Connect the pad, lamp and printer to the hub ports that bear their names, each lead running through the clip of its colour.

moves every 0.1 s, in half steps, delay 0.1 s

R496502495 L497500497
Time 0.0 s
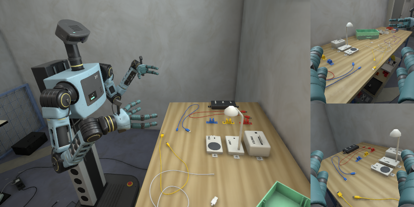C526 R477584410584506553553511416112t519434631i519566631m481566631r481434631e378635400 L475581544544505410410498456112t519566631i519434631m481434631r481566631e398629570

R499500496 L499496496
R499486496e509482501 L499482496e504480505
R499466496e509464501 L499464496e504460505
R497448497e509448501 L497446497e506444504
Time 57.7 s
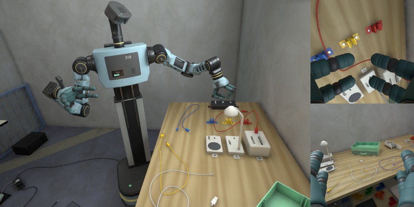C526 R413567419584506446446511417112t519434631i519566631m481566631r481434631e363617503 L587616486531592476576461449019t519518609i519483609m481482609r481517609e546591567

L529508534503452535500
L529512536505446539500
L529514536507444538500e521484477
L529518534508442536500e526474483
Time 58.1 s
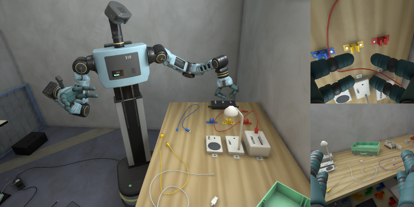C526 R413567419584506446446511417112t519434631i519566631m481566631r481434631e363617503 L591618491518597483593477470020t519518609i519482609m481482609r481518609e548590564

L529520534511440532500e529462491
L529524534513440532500e529460491
L528526532514440529500e524466486
L528530532514438524500e521472483
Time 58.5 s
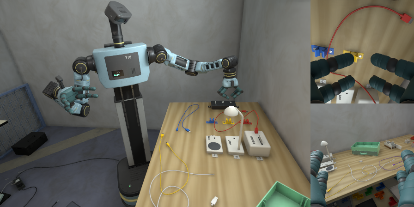C526 R413567419584506446446511417112t519434631i519566631m481566631r481434631e363617503 L596622497502600492600498503020t519518609i519482609m481482609r481518609e552585561

L530534531515436520500e521470483
L532538530515436516500e519472484
L536542531515436511500
L541546531515434505500
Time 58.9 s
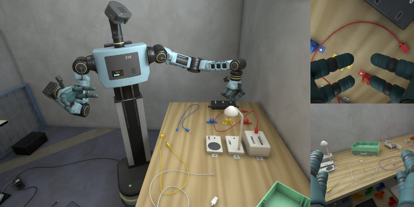C526 R413567419584506446446511417112t519434631i519566631m481566631r481434631e363617503 L601628502489599499591510539020t519518609i519482609m481482609r481518609e556580558

L545546531512434497500
L551546529509434490500
L552542528505436485500
L551536525501442482500
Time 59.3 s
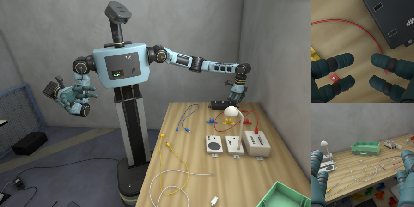C526 R413567419584506446446511417112t519434631i519566631m481566631r481434631e363617503 L607635506487599502573508568020t519518609i519482609m481482609r481518609e557580555

L546530523499450481500
L535520516497464482500
L524512512497476486500
hold
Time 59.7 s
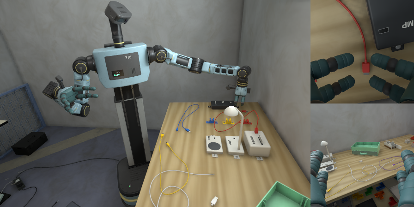C526 R413567419584506446446511417112t519434631i519566631m481566631r481434631e363617503 L617642510496600500545501589020t519518609i519482609m481482609r481518609e557581554

hold
L500500500
hold
hold
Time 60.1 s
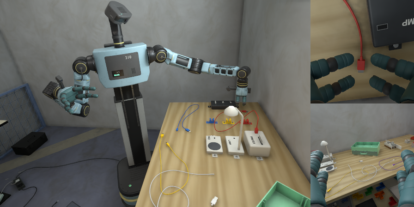C526 R413567419584506446446511417112t519434631i519566631m481566631r481434631e363617503 L619643511500600499541501591020t519518609i519482609m481482609r481518609e556582555

hold
L506506498
L513518495
L523534488502502499500
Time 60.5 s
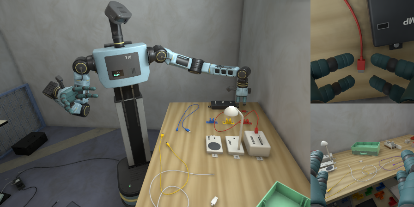C526 R413567419584506446446511417112t519434631i519566631m481566631r481434631e363617503 L619644511500600499541501591020t519518609i519482609m481482609r481518609e556582554

L527546487
L523548488501502497500
L512542493
L504532499
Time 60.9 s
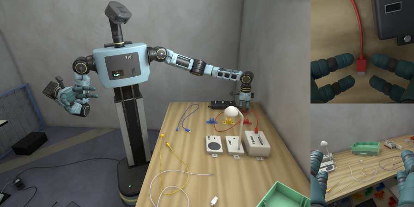C526 R413567419584506446446511417112t519434631i519566631m481566631r481434631e363617503 L623650508499600500541500591020t519518609i519482609m481482609r481518609e558582545

L500522500
hold
L498504501
hold
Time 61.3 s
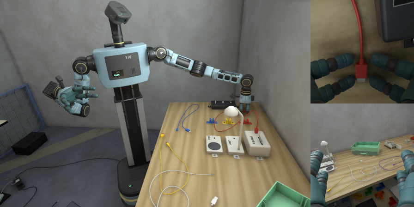C526 R413567419584506446446511417112t519434631i519566631m481566631r481434631e363617503 L624655508500600500542500591020t519518609i519482609m481482609r481518609e557583541

hold
L498498501t500495500i500505500m500505500r500495500
L498496501
Lt500495500m500505500r500495500
Lt500495500i500505500m500505500r500495500
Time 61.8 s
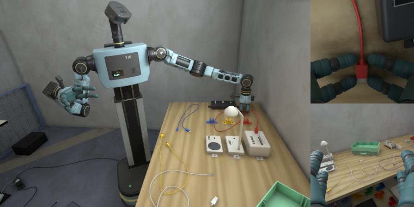C526 R413567419584506446446511417112t519434631i519566631m481566631r481434631e363617503 L624655508500600500542500591012t519514609i519486609m481485609r481514609e557583541

Lt500495500i500505500m500505500r500495500
Lt500495500i500505500m500505500r500495500
Lt500495500i500505500m500500499r500500499
Lt500495500i500505500m500499499r500501499
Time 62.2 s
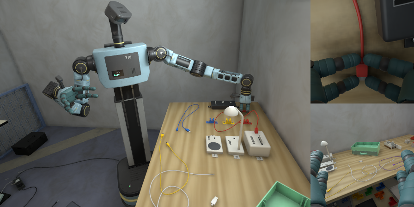C526 R413567419584506446446511417112t519434631i519566631m481566631r481434631e363617503 L624655508500600500542500591003t519509609i519490609m481488610r481512610e557583541

Lt500498500i500503500m500502499r500498499
Lt500498498i500504497m500507497r500493497
Lr500493497
hold
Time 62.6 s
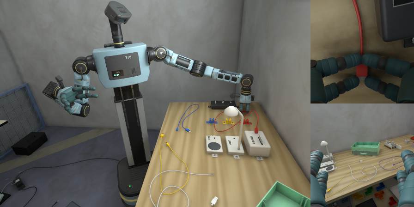C526 R413567419584506446446511417112t519434631i519566631m481566631r481434631e363617503 L624655508500600500542500591000t519506609i519493609m481490609r481510609e557583541

hold
Lt500497498i500504497m500505497r500495497
Lm500506497r500494497
Li500505497
L497500503t500496497i500506496m500507496r500493496
L497498503
L497490503i500507495m500508495r500492495
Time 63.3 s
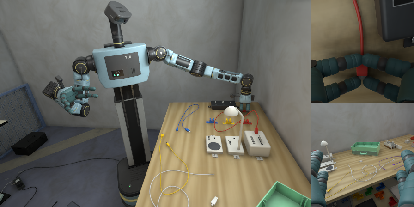C526 R413567419584506446446511417112t519434631i519566631m481566631r481434631e363617503 L624654508501600500542500591000t519506609i519493608m481491608r481509609e557583542

L498478501
L496464501500498500500t500495496i500508494m500509494r500491494
L493452503497494499500t500494496m500510493r500490493
L486450508494484500500t500494495i500509493r500490492
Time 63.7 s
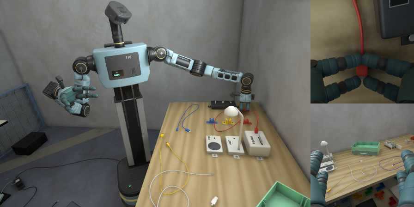C526 R413567419584506446446511417112t519434631i519566631m481566631r481434631e363617503 L624652508500600500542500591000t519506609i519493608m481491609r481509609e557582543

L478454511491470499500t500493495i500510492m500511492r500489492
L472464516487458501500
L465472520485448500500
L462478524483440500500
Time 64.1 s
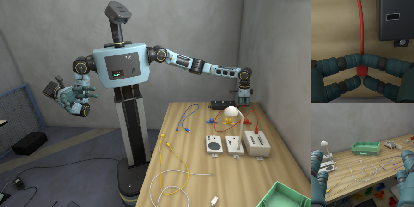C526 R413567419584506446446511417112t519434631i519566631m481566631r481434631e363617503 L622645509501600497531503595000t519506609i519493609m481491609r481509609e557582552

L461482526480436499500
L461484526480436499500
L461484526480436499500
L461484526480436499500
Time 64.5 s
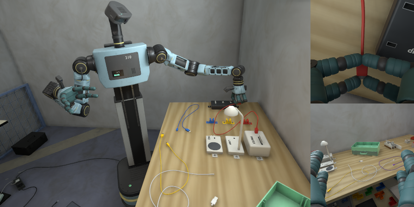C526 R413567419584506446446511417112t519434631i519566631m481566631r481434631e363617503 L616641513505599487493514599000t519506609i519493609m481491609r481509609e550588563

L460484525480436499500
L460486525483436500500
L458486523483436500500
L454488521482438503500
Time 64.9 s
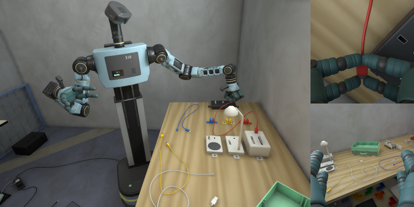C526 R413567419584506446446511417112t519434631i519566631m481566631r481434631e363617503 L610639517513597479458524587000t519506609i519493609m481491609r481509609e540596570

L451492518481438507500
L445498513483438511500
L440504511484438513500
L436508506483438516500
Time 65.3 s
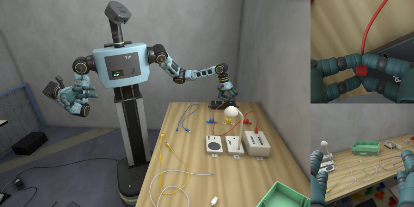C526 R413567419584506446446511417112t519434631i519566631m481566631r481434631e363617503 L602637520518595475429530563000t519506609i519493609m481491609r481509609e529603573

L434508507483438517500
L433508505481438518500
L433510505481438518500
L434510507481438518500
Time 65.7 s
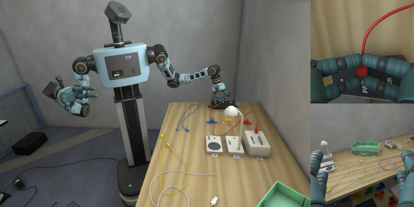C526 R413567419584506446446511417112t519434631i519566631m481566631r481434631e363617503 L593638521519594473411528535000t519506609i519493609m481491609r481509609e517609572

L434510507481440518500
L433510505484440519500
L434512501486438519500
L433514495488438518500
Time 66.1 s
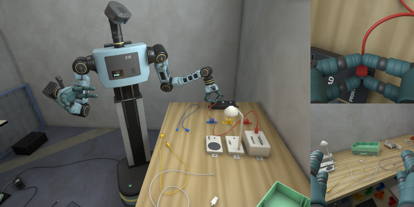C526 R413567419584506446446511417112t519434631i519566631m481566631r481434631e363617503 L580640522520593470402519493000t519506609i519493609m481491609r481509609e504614568

L435516488492438518500
L435518483497438519500
L435520477499436520500
L436522474501438519500e442504463
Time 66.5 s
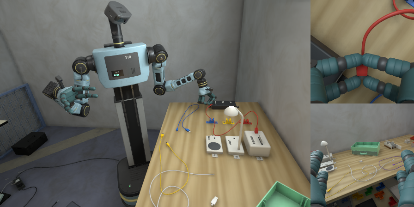C526 R412567419584506446446511417112t519434631i519566631m481566631r481434631e363617503 L569643520521594473410508458000t519506609i519493609m481491609r481509609e491617562

L438524473503440518500e457498483
L445528477505444517500e474494504
L454532482507452519500e491496510
L466532486509462516500e505498507
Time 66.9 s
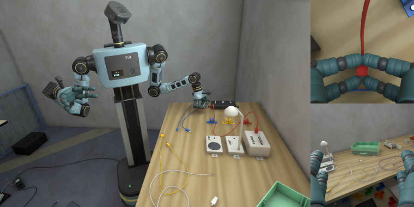C526 R412567419584506446446511417112t519434631i519566631m481566631r481434631e363617503 L559647516520596482430501429000t519506609i519493609m481491609r481509609e483617558

L477532492510472515500e513502506
L487528494509482511500e515502500
L495522498507488508500e514504497
L497514499504494505500
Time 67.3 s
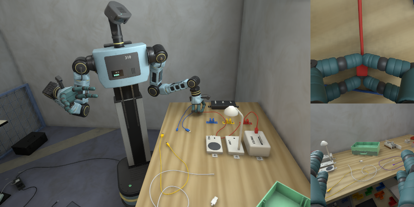C526 R412567419584506446446511417112t519434631i519566631m481566631r481434631e363617503 L554652514514599490445500417000t519506609i519493609m481491609r481509609e484617559

hold
hold
hold
Lt500495496i500508493m500510493r500491493
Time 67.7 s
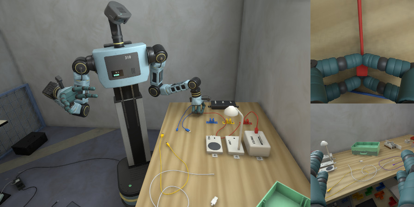C526 R412567419584506446446511417112t519434631i519566631m481566631r481434631e363617503 L554653514512599493447500415000t519506609i519493609m481491609r481509609e485617558

L498502501t500502498i500500497m500503496r500498496
Lt500510500i500491500m500494500r500506500
Lt500511501i500488501m500491501r500510501
L501500502t500511501i500488502m500489501r500510501
L501498502t500506501i500493501m500494501
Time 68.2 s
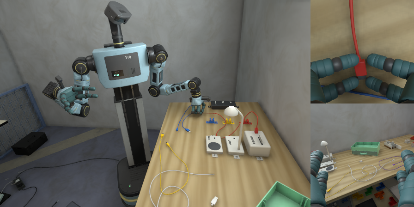C526 R412567419584506446446511417112t519434631i519566631m481566631r481434631e363617503 L554654514512599493447500415013t519515609i519486608m481486609r481514609e485617558

Lr500503500
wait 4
L501500502
L501502502
hold
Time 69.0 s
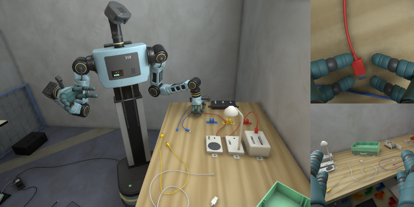C526 R412567419584506446446511417112t519434631i519566631m481566631r481434631e363617503 L554654514512599493447500415022t519519609i519481609m481481609r481519609e485617558

hold
hold
L501496502t500495500i500505500m500505500r500495500
L501492502
L498482501499500496500t500495500i500505500m500505500r500495500
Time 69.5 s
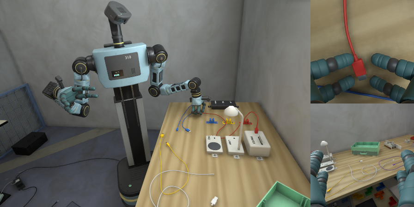C526 R412567419584506446446511417112t519434631i519566631m481566631r481434631e363617503 L554654514512599493447500415018t519517609i519483609m481483609r481517609e485617558

L498474501499502492500t500499500i500501500m500501500r500499500
L499464498501506491500t500497498i500504498m500504498r500496498
L504458494501514493500t500499500i500501500m500501500r500499500
L509460485506524500500t500497498i500504498m500504498r500496498
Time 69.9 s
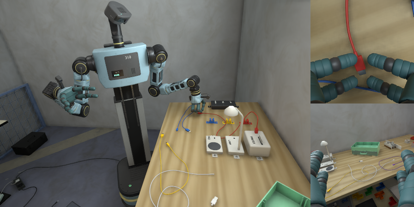C526 R412567419584506446446511417112t519434631i519566631m481566631r481434631e363617503 L554649514516598492445502416010t519513609i519487608m481487608r481513608e485617559

L514466477510534509500t500496498i500506497m500506497r500494497
L520474468516544517500t500499500i500501500m500501500r500499500e606506490
L522480459516550524500i500499502m500499502r500501502e658480529
L520484449517554526500t500502502e683458543
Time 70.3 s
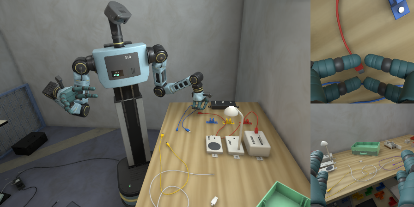C526 R412567419584506446446511417112t519434631i519566631m481566631r481434631e363617503 L556644511512599495432504426003t519510607i519491607m481491607r481509607e495618558

L520486442514556524500e682442530
L516488427509560522500e660440496
L516488412502564516500m500499500e640438472
L514490395497566508500e624432461
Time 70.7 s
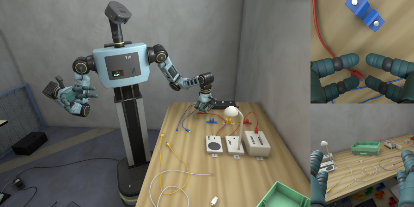C526 R413567419584506446446511417112t519434631i519566631m481566631r481434631e363617503 L559642501498600503412499452007t519512609i519488609m481489609r481512609e524611562

L512492390490566502500e612424457
L510496390484566493500e590430455
L509498395480566489500e561450454
L511502403480564482500
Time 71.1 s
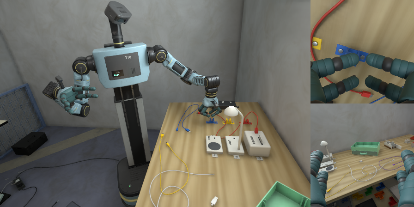C526 R413567419584506446446511417112t519434631i519566631m481566631r481434631e363617503 L562641481497600501400497494008t519512609i519488609m481488609r481512609e544599554

L512502411483564479500
L515504419487566477500
L516504427490564476500
L517512439495560476500
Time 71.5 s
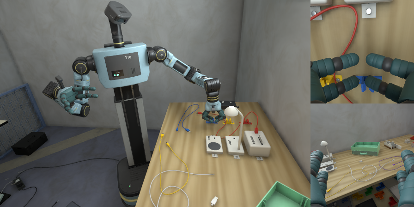C526 R413567419584506446446511417112t519434631i519566631m481566631r481434631e363617503 L565641466507599493405509531008t519512609i519488609m481488609r481512609e549595546

L515520451498550479500
L512528465500538483500
L506532478500526489500
L504530488
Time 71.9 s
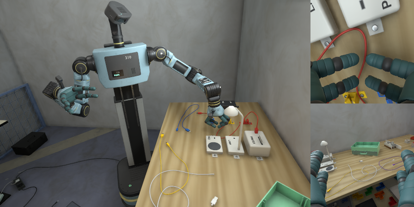C526 R413567419584506446446511417112t519434631i519566631m481566631r481434631e363617503 L567645458516598489419519555008t519512609i519488609m481488609r481512609e550594540

L500524496
L499514498497502499500
L498506501
hold
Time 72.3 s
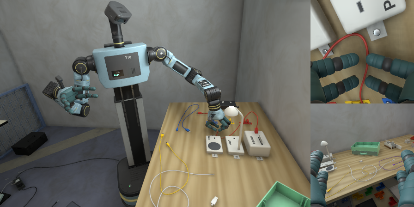C526 R413567419584506446446511417112t519434631i519566631m481566631r481434631e363617503 L568649456517598488422521559008t519512609i519488609m481488609r481512609e550595539

hold
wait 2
L497502503500498500500
L497504503
L495512504500496500500
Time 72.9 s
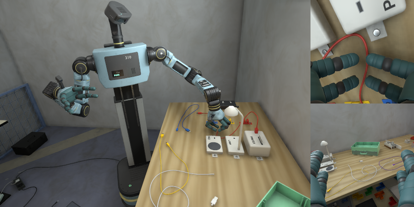C526 R413567419584506446446511417112t519434631i519566631m481566631r481434631e363617503 L568649456517598487422521559008t519512609i519488609m481488609r481512609e550595539

L495518504500496500500
L497524503
L498524501
L498520501
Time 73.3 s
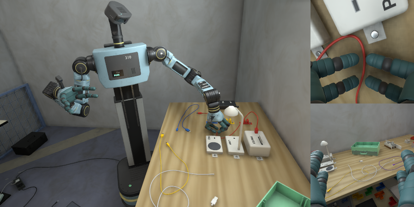C526 R413567419584506446446511417112t519434631i519566631m481566631r481434631e363617503 L567653457517598488420521557008t519512609i519488609m481488609r481512609e549596539

L498514501
hold
hold
hold
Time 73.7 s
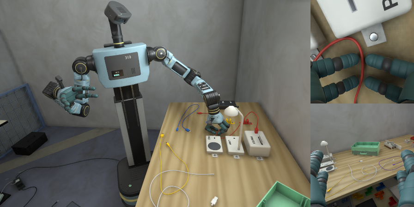C526 R412567419584506446446511417112t519434631i519566631m481566631r481434631e363617503 L567655457517598488420521557007t519511608i519488609m481488609r481511608e548597539

Lr500502501
hold
Lt500502502
L499504503t500496501i500505500m500505500r500496501
L499506503
Lt500496501i500505500m500505500
Lt500496501i500505500m500505500r500496501
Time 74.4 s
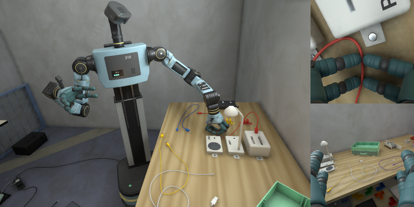C526 R412567419584506446446511417112t519434631i519566631m481566631r481434631e363617503 L567655457517598488420521557000t519508608i519491610m481491609r481508608e548597539

Lt500496501i500506500m500505500r500496501
L502506499t500496501i500506499m500501500r500501501
Lt500497498i500506495m500505496r500496497
Lt500493493i500513488m500513489r500489491
